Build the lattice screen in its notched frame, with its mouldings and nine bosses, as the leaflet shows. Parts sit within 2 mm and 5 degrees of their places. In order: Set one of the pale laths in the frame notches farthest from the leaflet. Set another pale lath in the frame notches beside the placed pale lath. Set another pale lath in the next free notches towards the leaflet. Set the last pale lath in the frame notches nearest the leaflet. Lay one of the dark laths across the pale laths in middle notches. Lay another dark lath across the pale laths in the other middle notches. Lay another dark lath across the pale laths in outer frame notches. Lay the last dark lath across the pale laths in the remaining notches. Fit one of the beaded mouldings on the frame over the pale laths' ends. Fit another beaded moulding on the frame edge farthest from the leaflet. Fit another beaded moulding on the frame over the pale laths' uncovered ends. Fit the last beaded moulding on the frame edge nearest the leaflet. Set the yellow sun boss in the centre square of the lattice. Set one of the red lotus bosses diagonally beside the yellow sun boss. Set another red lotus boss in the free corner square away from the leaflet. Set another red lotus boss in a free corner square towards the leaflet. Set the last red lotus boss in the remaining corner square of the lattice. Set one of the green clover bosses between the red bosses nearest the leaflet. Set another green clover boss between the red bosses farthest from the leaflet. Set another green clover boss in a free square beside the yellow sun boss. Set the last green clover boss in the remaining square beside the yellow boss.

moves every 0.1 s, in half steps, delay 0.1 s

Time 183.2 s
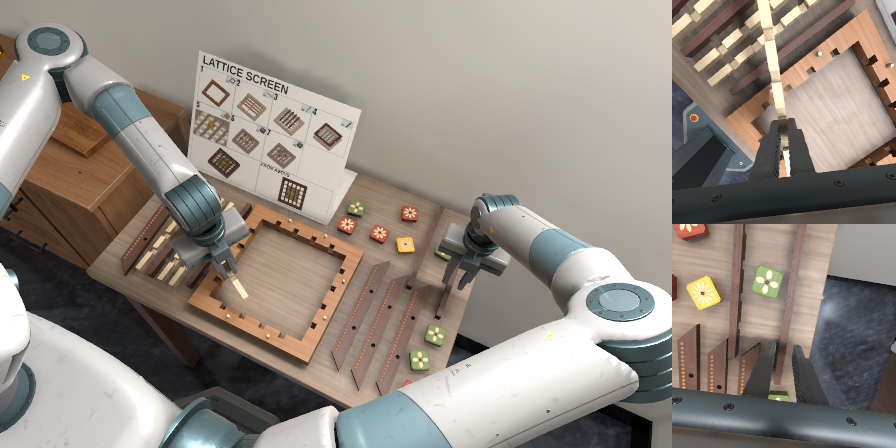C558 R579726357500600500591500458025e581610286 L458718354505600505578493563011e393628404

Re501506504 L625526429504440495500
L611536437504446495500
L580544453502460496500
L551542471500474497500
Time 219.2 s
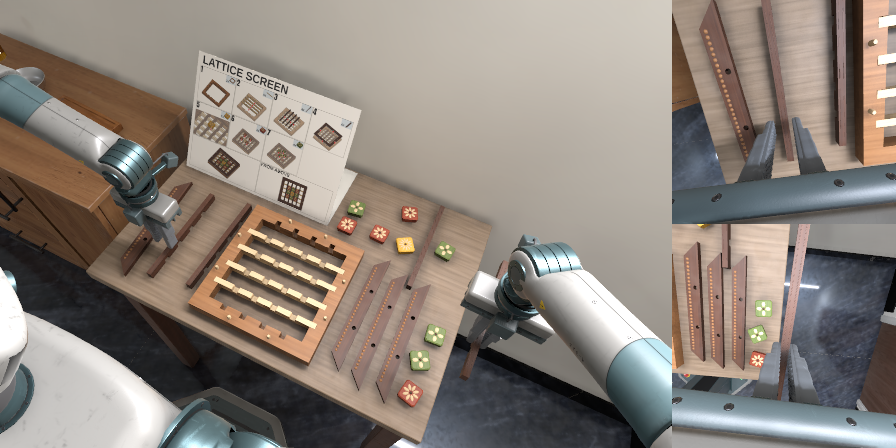C558 R575694313500600500588499453011e580592235 L415726378500600500590500457025e339628400

R509502453499514498500
R507506450499516498500e502528450
R505510448499516498500e503536448
R500514447499518498500e504544446
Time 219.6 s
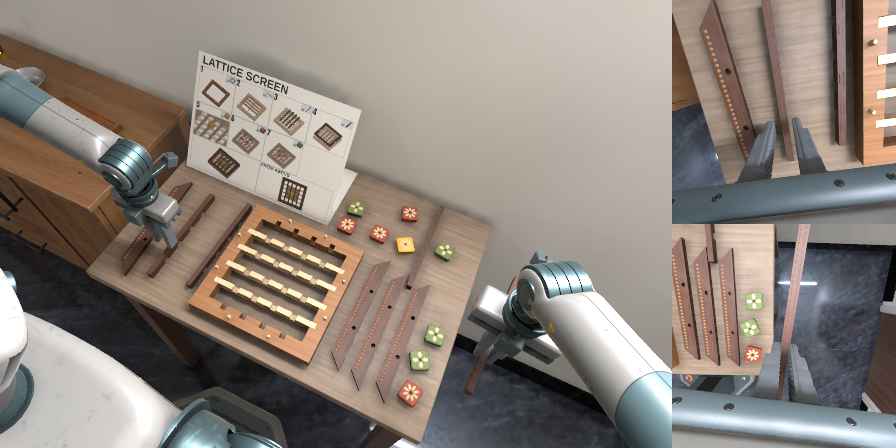C558 R577695306501600499584499446011e580595227 L415726378500600500591500457025e339628400

R494520446498518497500e505552448
R485526448498518497500e508564448
R479532453498516497500e512584453
R473534462498514497500e517606459
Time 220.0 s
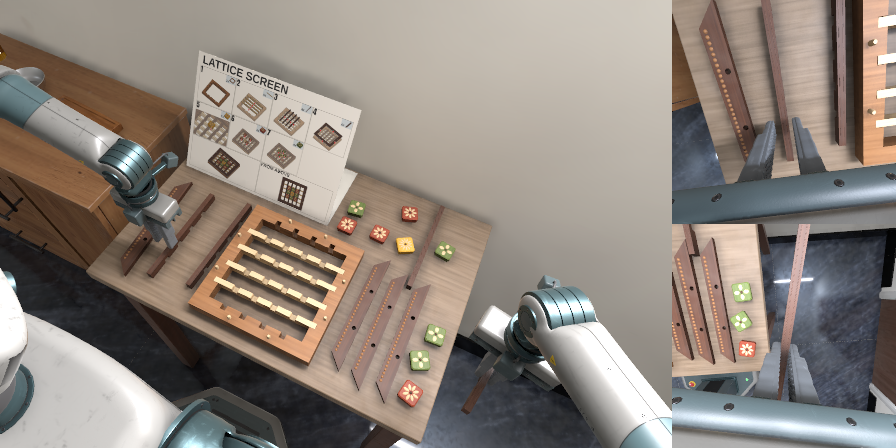C558 R577698298502600499579498438011e581604218 L416726378500600500591500457025e339628400

R470532475498510497500e519620473
R471528485e519630485
R473524491499504498500e515628493
R472520496499502498500e513616500
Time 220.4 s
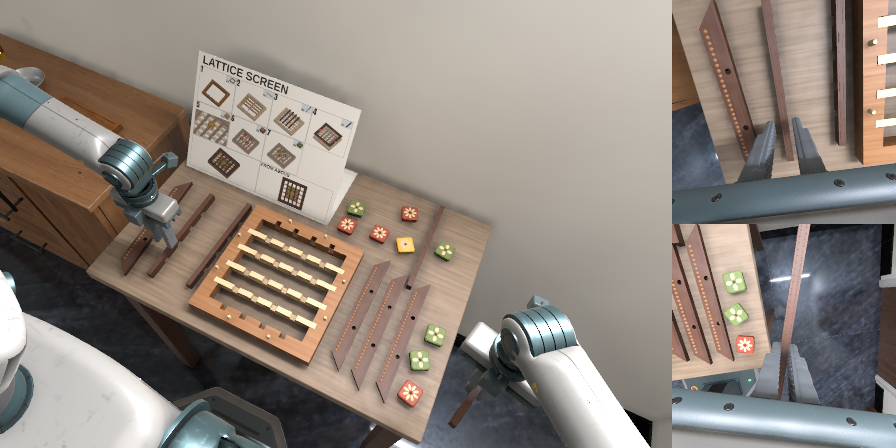C558 R573703293503600498574496433011e583620212 L416726378500600500591500457025e339628400

R472520499499502498500e510600510
R467520503e512592519
R465520507499500498500e510584525
R461518512499498498500e510576533
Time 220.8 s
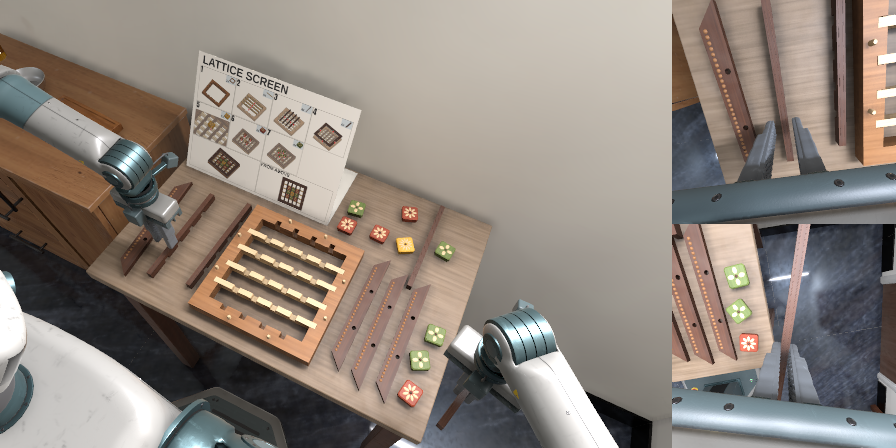C558 R569707293504600497574495432011e585635212 L416726378500600500591500457025e339628400

R461518518499496498500e510570543
R457516523499494498500e510568553
R455514530499492498500e511566560
R453510534499490498500e511560567
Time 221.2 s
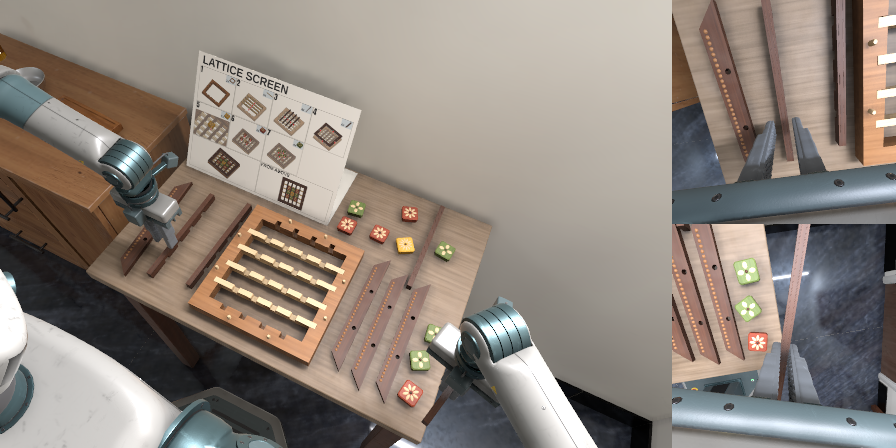C558 R563710295504600496574494433011e586646217 L416726378500600500590500457025e339628400

R452508537499490498500e510550575
R455504540499488498500e510544578
R456498541499486498500e510534578
R457494543499486498500e508528582
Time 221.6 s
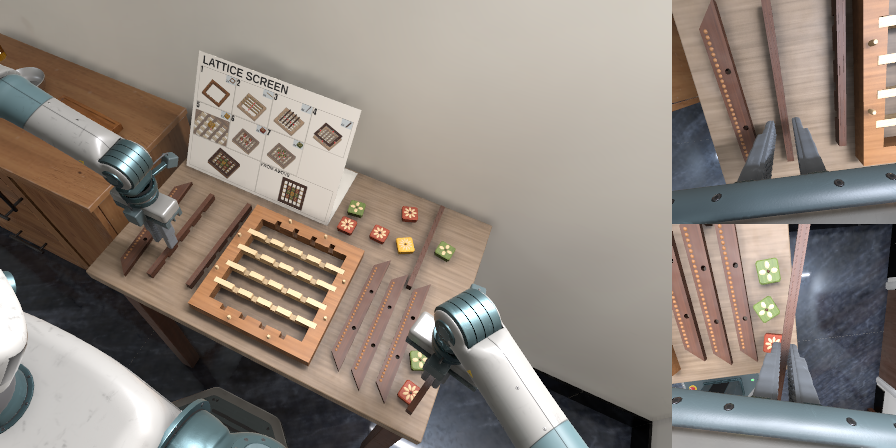C558 R556712301505600495578493438011e588655228 L415726378500600500591500457025e340628400

R457490543499486498500e508520582
R460486543500486497500e505512582
R463484541500486497500e504504578
R468480540500486497500e503498573
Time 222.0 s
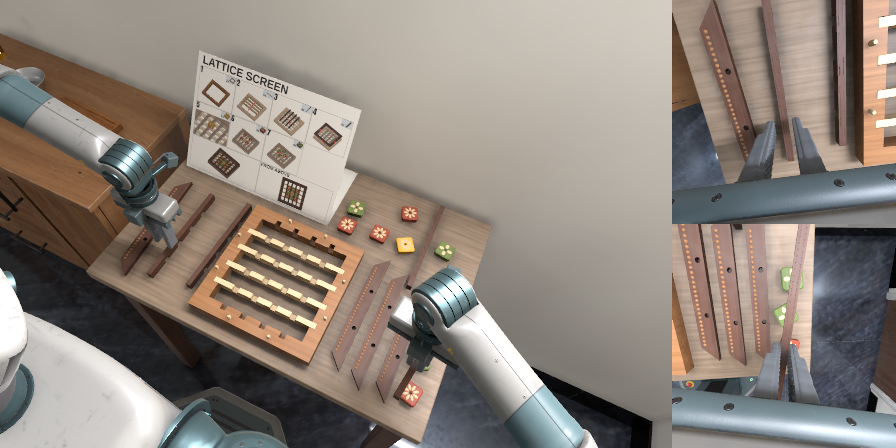C558 R550711308507600495582492444011e589658240 L415726378500600500591500457025e340628400

R471480538499486498500e504494568
R476478534499486498500e500492566
R477478533499488498500e503490556
R481478527500488500500e499486548
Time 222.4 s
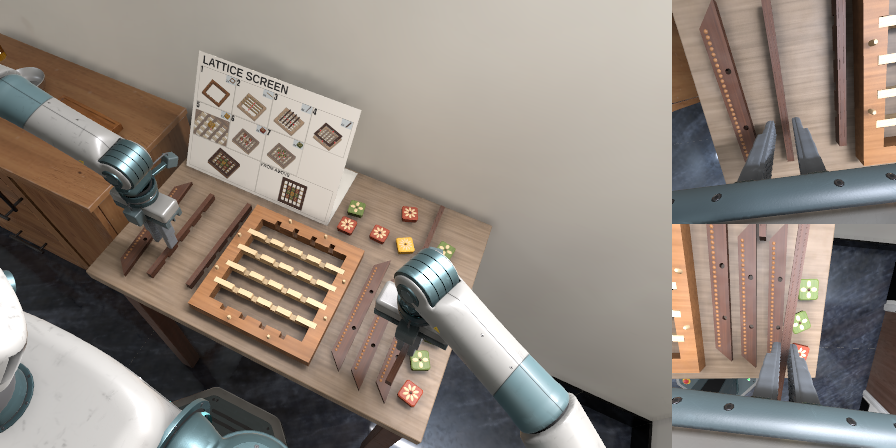C558 R545708314508600495586490450011e589658251 L415726378500600500591500457025e340628400

R484478525500490500500e499486544
R486480521500492500500e501484534
R489482519502494499500e499486531
R491484515500494497500e501484527
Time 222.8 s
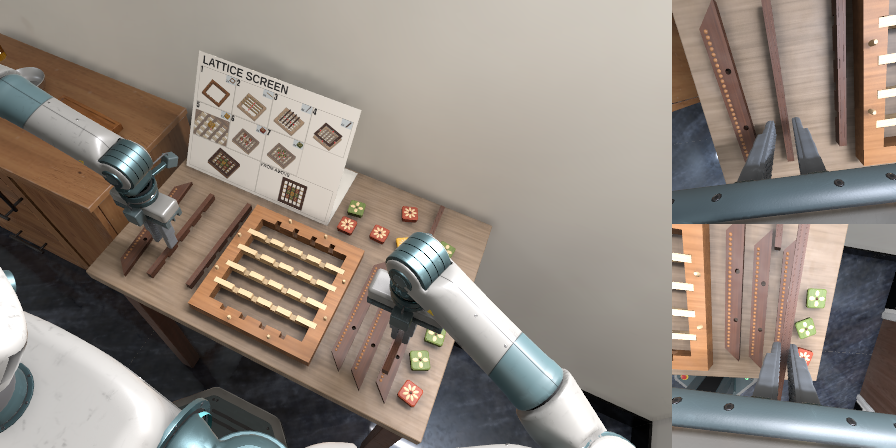C558 R543705319509600495589490456011e590655258 L415726378500600500590500457025e339628400

R493486510
R495490506
hold
hold
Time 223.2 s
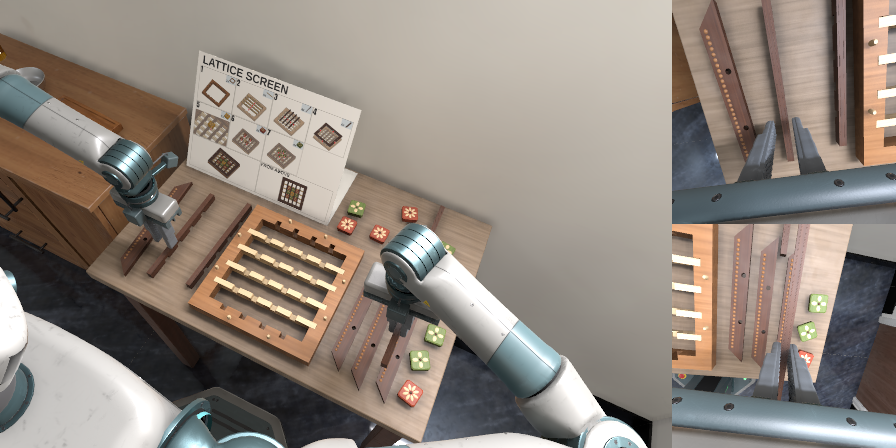C558 R542703321510599496590489458011e590653261 L415726378500600500591500457025e339628400

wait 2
R494498499
R479502506e499494521
R457508516e495492546
R428516531e488478585
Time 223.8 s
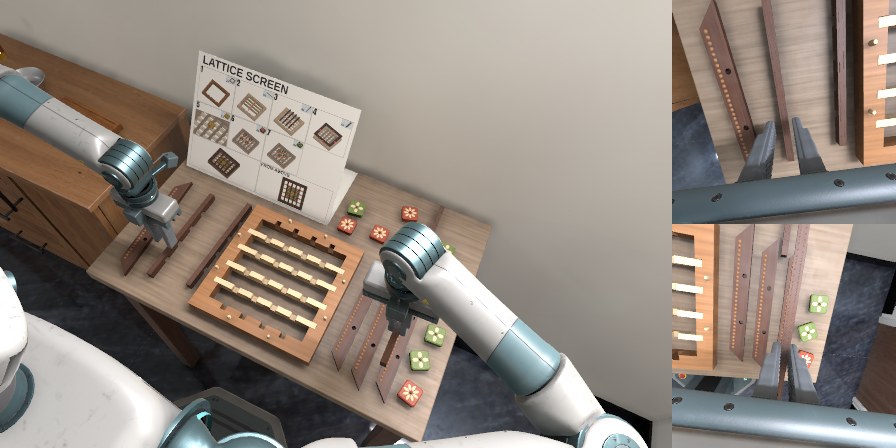C558 R541703321510599496590489458011e589653262 L415726378500600500590500457025e339628399

R403522542e480472614
R385526548e470476634
R379528550e459476643
R377530550e450494642
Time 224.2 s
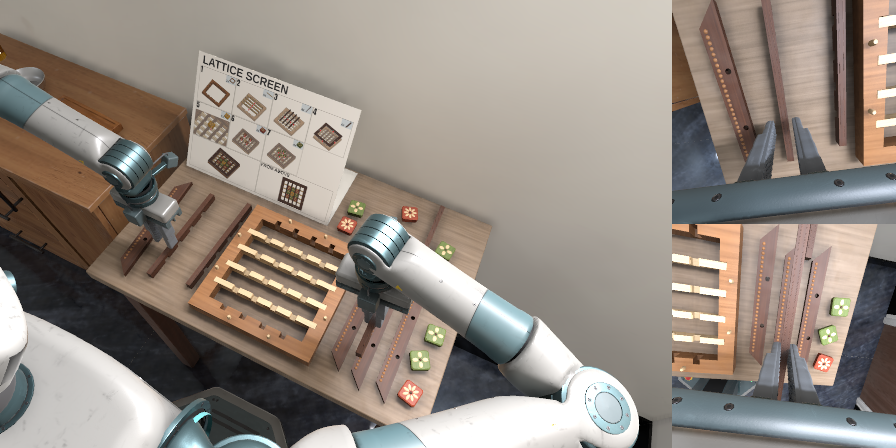C558 R528707327511599496590489458011e587650278 L415726378500600500591500457025e340628400

R377532550e437508642
R377536550e427526637
R379538550e421534629
R379542550501498502500e418538619
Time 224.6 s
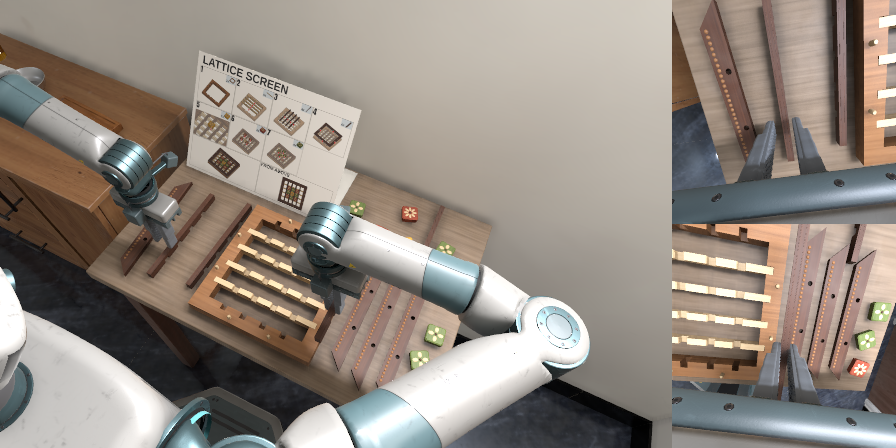C558 R509712335511599495590488458011e578650300 L415726378500600500590500457025e340628400

R383546548
R392550543
R408554538
R436550524
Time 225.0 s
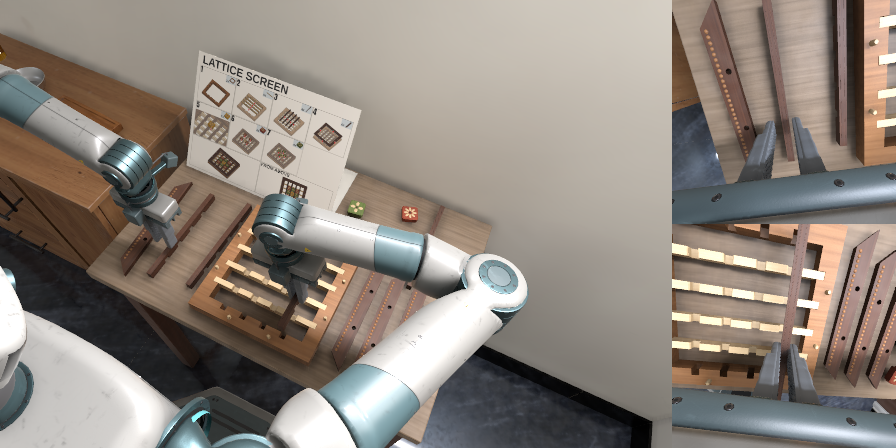C558 R491719343510599495590489459011e564656319 L415726378500600500590500457025e339628400

R461544515
R482530506
hold
hold
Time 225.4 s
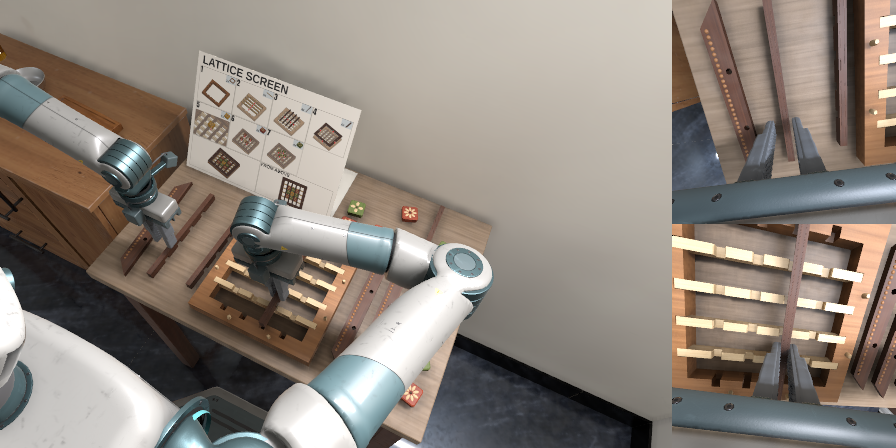C558 R482727347510599495590489459011e557662325 L415726378500600500590500457025e339628400

R500500497
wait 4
R502498496
R505498496
hold
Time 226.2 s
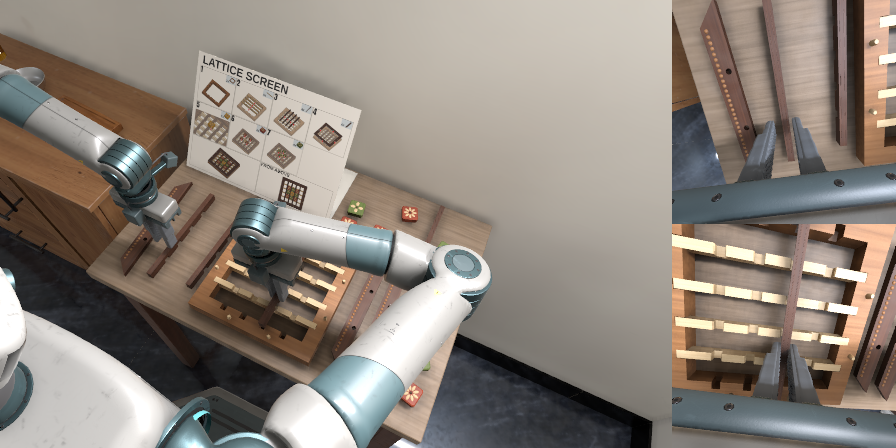C558 R482727347510599496590489459011e556662325 L415726378500600500591500457025e339628400

hold
R500498497
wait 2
R499504498 L500504497
R499508498 L500508497
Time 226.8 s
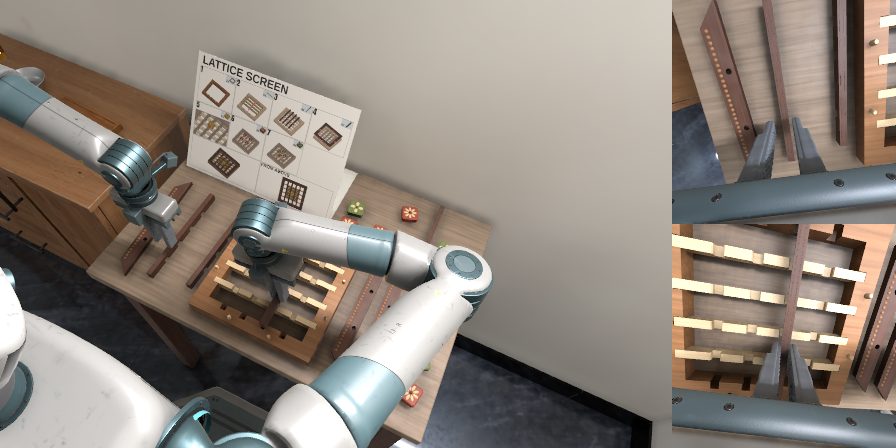C558 R483727347510599496590489459011e557662324 L415726378500600500591500457025e339628400

R498508497 L500514497
R499506496 L499516498
R498504494 L499518498
R497502492 L500516497
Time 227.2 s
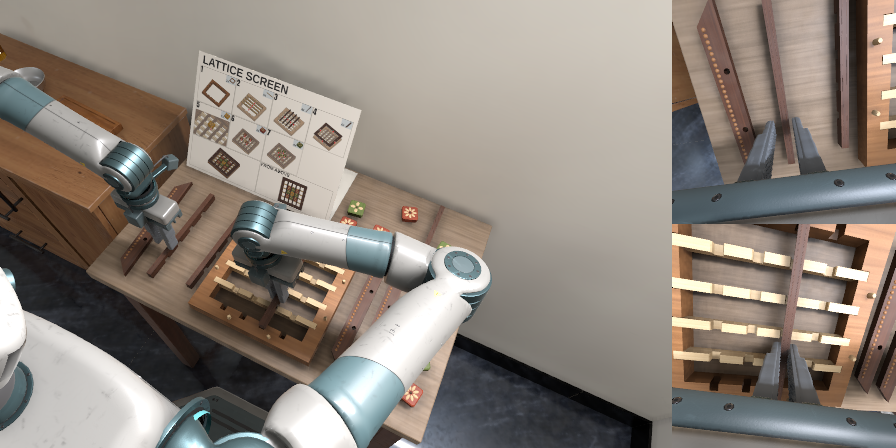C558 R482729347510599496590489459011e557663324 L415728378500600500590500457025e340629400

R494502495 L500516497
R493502498 L502514499
R493502500 L502516499
R491502502501502502500 L500514497
